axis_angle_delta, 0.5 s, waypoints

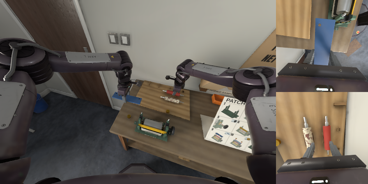R 673 -309 893, 23 -8 -97, 91 -34 25, 50. L 541 75 968, 0 0 -100, -95 30 0, 49. Base. Camera 138 -2 1451, 69 0 -73, 0 -100 0

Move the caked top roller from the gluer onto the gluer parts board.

right position: 1.9 -0.7 -0.9; rotation: -0.35 -0.94 -0.01 5.6
left position: 0.1 0.0 0.0; rotation: 0.01 0.95 -0.32 0.1; gripper: 3.9
base: 0.0 0.0 0.0
